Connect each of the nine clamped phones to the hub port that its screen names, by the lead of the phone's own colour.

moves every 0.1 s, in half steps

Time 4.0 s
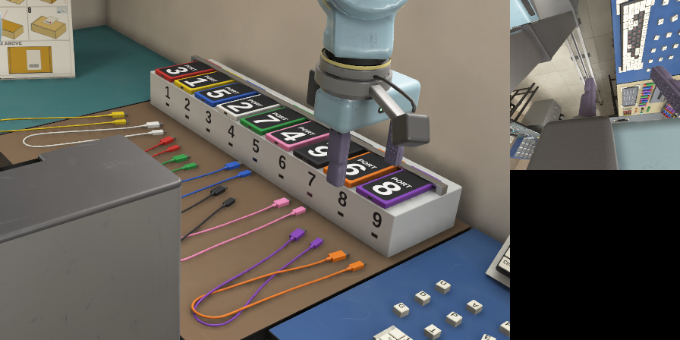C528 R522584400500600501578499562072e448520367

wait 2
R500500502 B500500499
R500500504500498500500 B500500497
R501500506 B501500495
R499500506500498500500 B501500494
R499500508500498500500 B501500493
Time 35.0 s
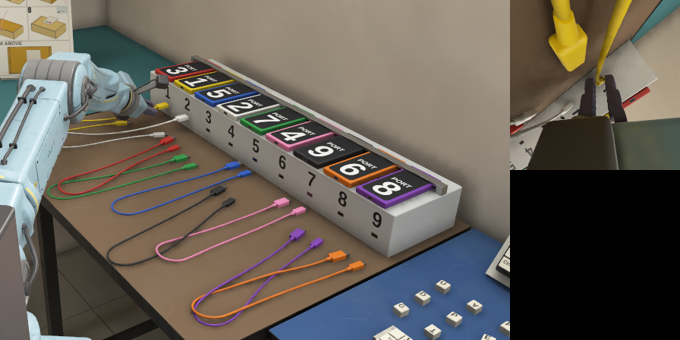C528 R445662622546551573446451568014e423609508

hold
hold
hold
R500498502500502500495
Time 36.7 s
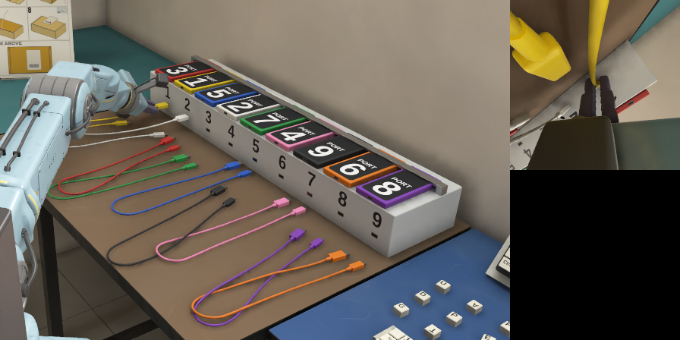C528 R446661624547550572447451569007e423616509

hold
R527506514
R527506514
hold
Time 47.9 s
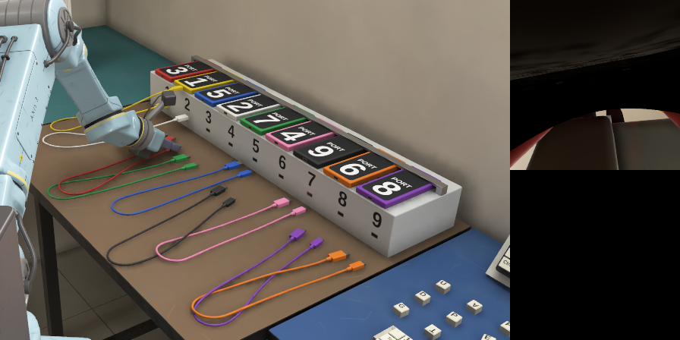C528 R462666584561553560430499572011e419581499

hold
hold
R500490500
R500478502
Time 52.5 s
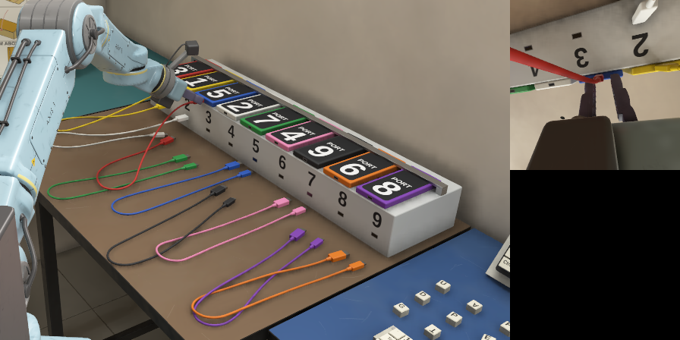C528 R473644598567553552439499579021e428583499

R502502498509500507500
R503502494515498515500
R504502496520498520500
R502502498522498522500
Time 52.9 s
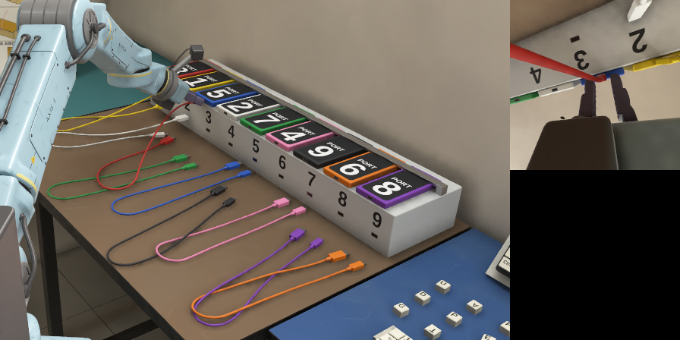C528 R473644597563553557439489578021e429580498

R500504500524498524500e513482489
R500504498524498524500
R500504498524498524500e521486490
R498508498524498524500e539488489
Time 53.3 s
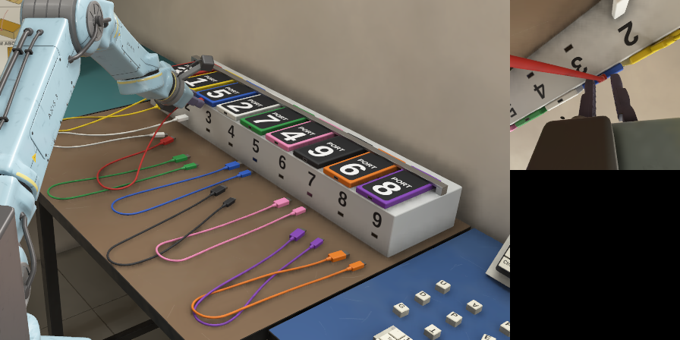C528 R473645597551552569442462572021e432576495

R498506500524498524500
R498504500524498524500
R496504500522498522500
R498502500517498517479
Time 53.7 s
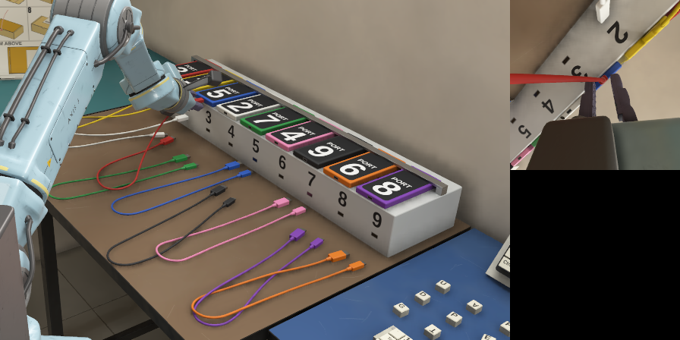C528 R473646597542548577449443564021e444575492

R496498504509498509500
R494496505
hold
hold
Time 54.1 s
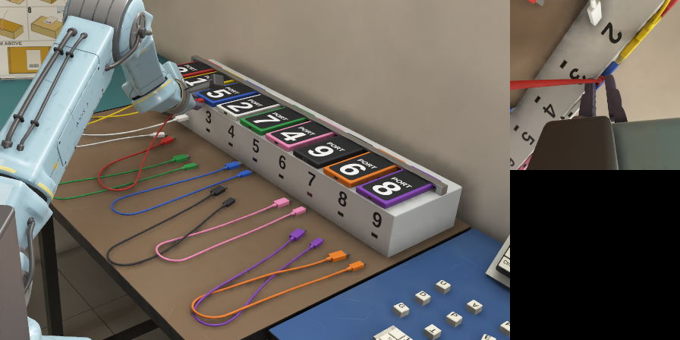C528 R472646597539546580452436560014e447575492

R500498502
hold
hold
R494498501
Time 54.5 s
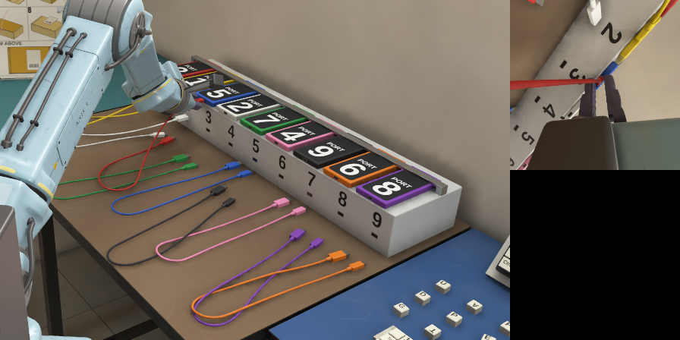C528 R472646597539546580452436560013e447575492

R488498499500502498500
R484498495
R479498490
R475498486
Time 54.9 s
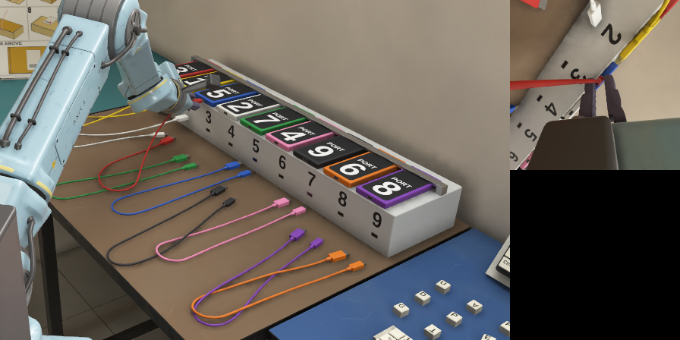C528 R471646597541546579452437561013e445574492

R475498486
R483496491
R480486498500502500500
R473464510
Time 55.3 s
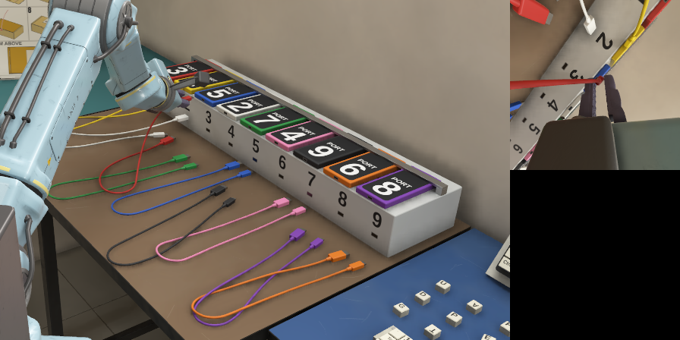C528 R465643595540546579452437561013e442572491

R466452525
R456462548
R446482567
R440496577500500498500
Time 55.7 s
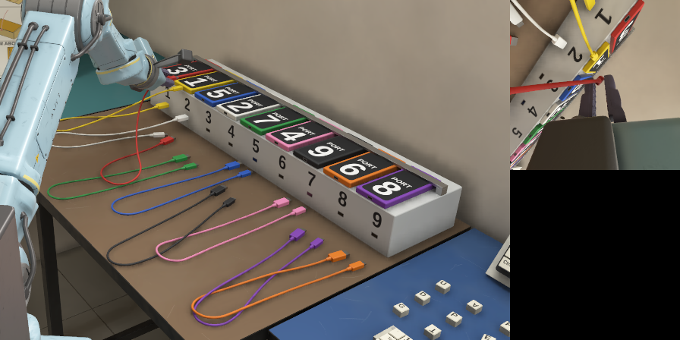C528 R455636607540546579452437561013e432574494

R438500578
R444510573
R452522568
R469534555
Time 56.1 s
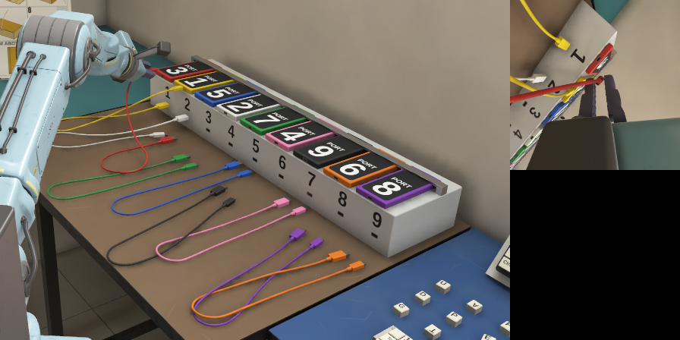C528 R443639622541546579452437561013e426591503

R485544539
R502536526
R510518517
R509506509
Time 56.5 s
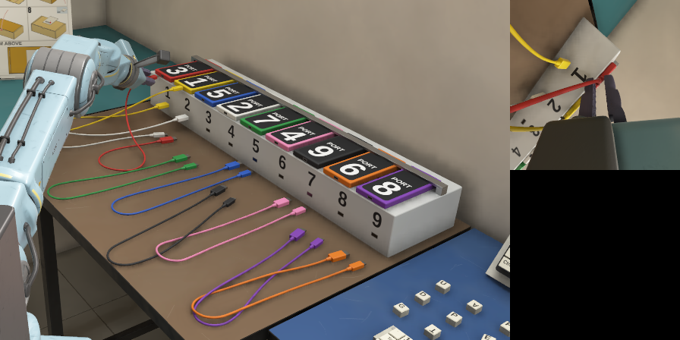C528 R444645627541546579452437561013e426605507

hold
hold
R502500500
hold
R504500502500500502500
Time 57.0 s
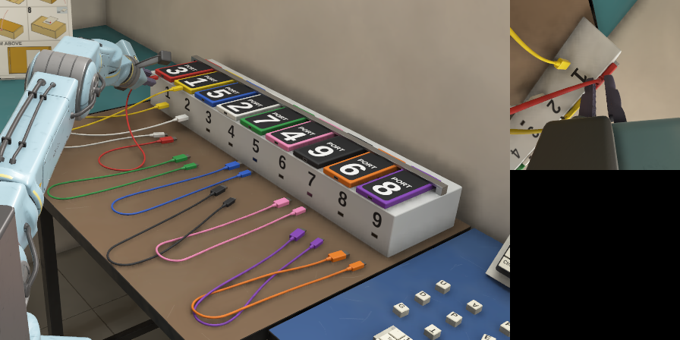C528 R444645627541546579452437561013e426606508

R506500503502500504500
R508502505
R507502507
R511502507
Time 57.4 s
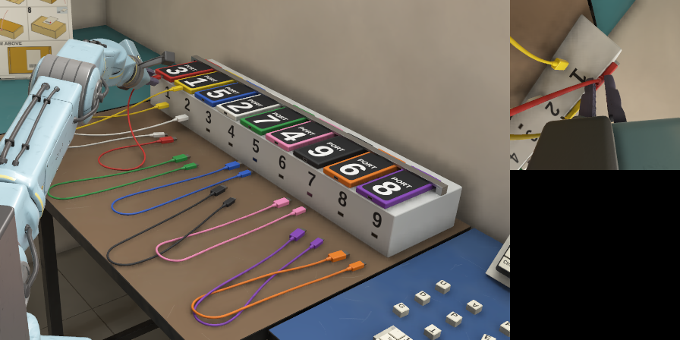C528 R446645629540545580453435560013e427608508

R517502507
R523502508
R531502511
R539502511502504498500
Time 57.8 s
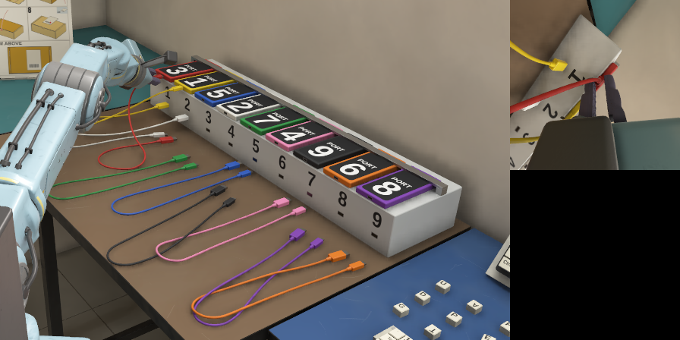C528 R447646630539546580453435560013e428611508

R545504510
R541502507
hold
hold
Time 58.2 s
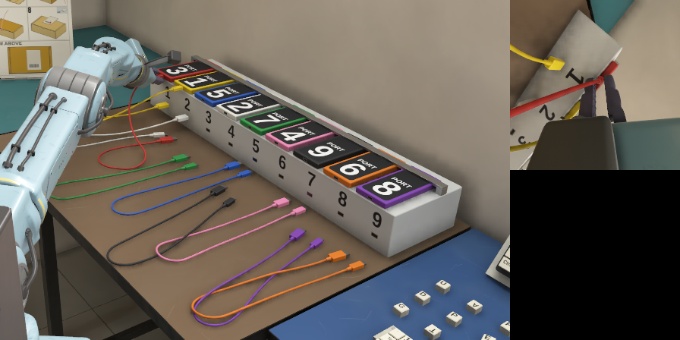C528 R448645630538545581452435559013e429613509

hold
R524504502
R514502501500506498500
R504502498
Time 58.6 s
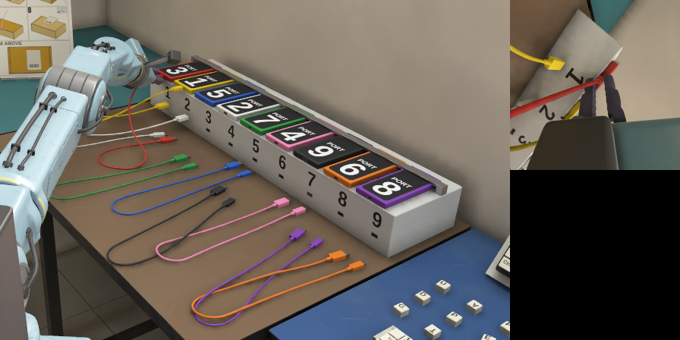C528 R448645630539545580452435559013e429613509

R498502496
R498500496
hold
hold
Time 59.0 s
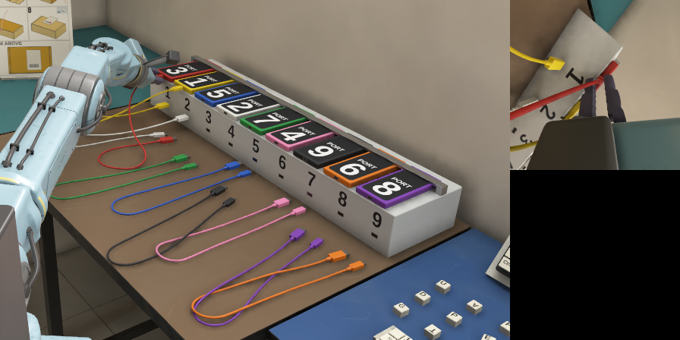C528 R448645630540545580453435560013e428613509

R498500496498500500510
R498500496498500500509
hold
hold
